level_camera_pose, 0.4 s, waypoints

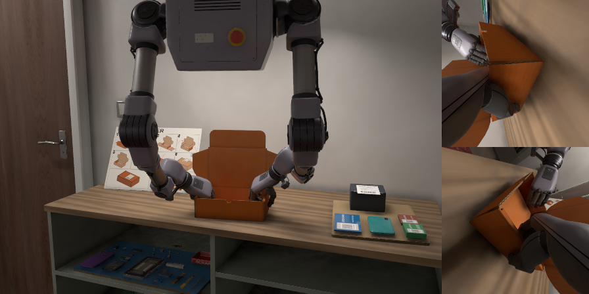R 155 465 1493, 17 90 41, -97 7 25, 21, tips 14 31 122, 22 67 124, 5 66 124, -13 67 122, -32 67 109. L -74 475 1545, 2 68 73, -99 -11 13, 4, tips 10 -40 123, 22 -59 124, 5 -59 125, -12 -59 121, -30 -58 109. Base. Camera 498, 0 17 99, 100 1 0
R539616623517590541403507525021t500500500i500500500m500500500r500500500l500500500 L481619636502568573401489513004t500500500i500500500m500500500r500500500l500500500 B500500500

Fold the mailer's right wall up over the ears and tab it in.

R542619622510590543403500524005t504523492i499488497m500496499r500499500 L481620635503567574402489514000t508473487i499511496m500506497r500502500
